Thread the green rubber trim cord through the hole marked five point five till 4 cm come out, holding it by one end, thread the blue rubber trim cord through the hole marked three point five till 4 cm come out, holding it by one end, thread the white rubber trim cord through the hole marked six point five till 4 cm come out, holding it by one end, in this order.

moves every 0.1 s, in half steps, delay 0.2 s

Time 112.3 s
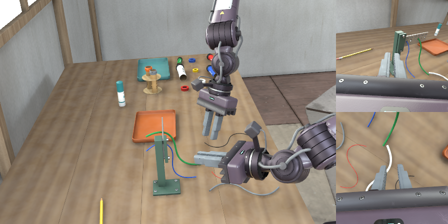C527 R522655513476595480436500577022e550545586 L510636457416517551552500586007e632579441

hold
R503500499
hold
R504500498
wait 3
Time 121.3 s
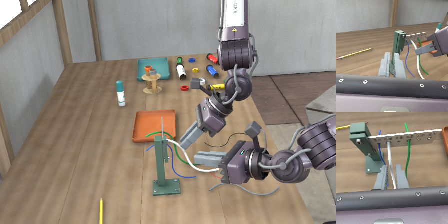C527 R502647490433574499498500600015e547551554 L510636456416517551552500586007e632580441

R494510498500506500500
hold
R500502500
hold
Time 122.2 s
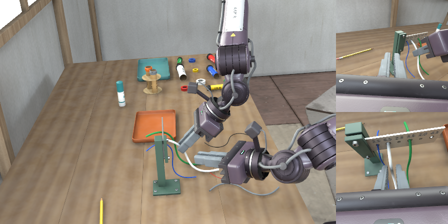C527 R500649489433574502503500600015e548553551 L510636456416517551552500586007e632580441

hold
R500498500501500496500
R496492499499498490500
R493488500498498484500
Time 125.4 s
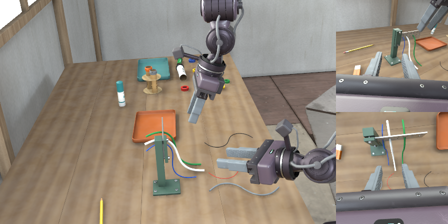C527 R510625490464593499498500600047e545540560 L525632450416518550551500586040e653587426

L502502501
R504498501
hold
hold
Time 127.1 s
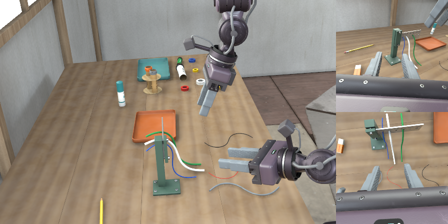C527 R515621490464593499498500600049e545535560 L525632449416518551551500586040e654587426

done
